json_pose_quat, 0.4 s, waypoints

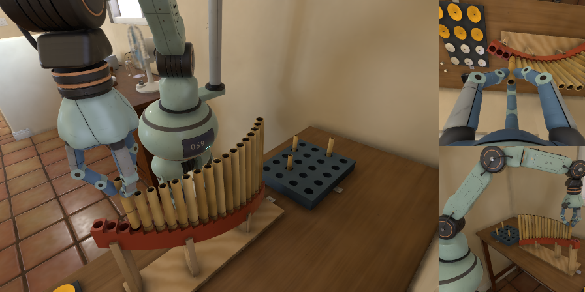R 452 -374 283, -1 -1 -100, 37 93 -1, 8, tips 0 -13 146, 10 6 145, -10 6 145. Base. Camera 780 -421 520, -69 50 -52, 62 79 -7
{"arm": {"position": [0.452, -0.374, 0.283], "rotation": [0.004, -0.191, -0.982, 0.005], "gripper": 0.008, "thumb": [0.000, -0.013, 0.146], "index": [0.010, 0.006, 0.145], "middle": [-0.010, 0.006, 0.145]}, "base": [0.000, 0.000, 0.000]}

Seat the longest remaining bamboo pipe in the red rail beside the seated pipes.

{"arm": {"position": [0.452, -0.374, 0.274], "gripper": 0.000, "thumb": [0.000, 0.003, 0.137], "index": [-0.006, -0.007, 0.133], "middle": [0.006, -0.007, 0.133]}}
